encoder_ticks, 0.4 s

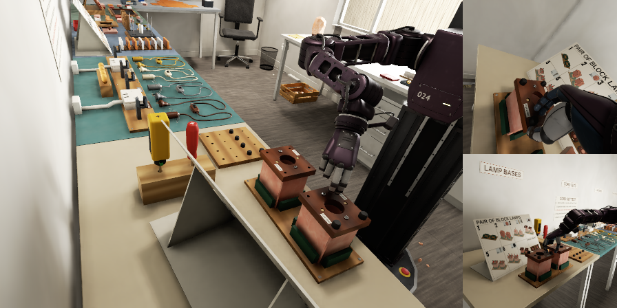R joints 85 25 -89 93 60 -61 45, 562 23 145, 0 0 -100, 86 50 0, 28, tips 12 19 105, 20 60 106, 5 59 106, -8 35 54, -18 33 49. Torso joints 626. Base. Camera 1048 235 519, -53 -63 -57, -81 58 10
3010,2335,1038,3110,2731,1355,2558,28,12,19,105,20,60,106,5,59,106,-8,35,54,-18,33,49,626,0,0,2048

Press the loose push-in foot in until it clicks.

3016,2301,1047,3045,2755,1361,2519,28,13,18,104,20,60,106,5,60,106,-8,34,55,-17,33,50,626,0,0,2048
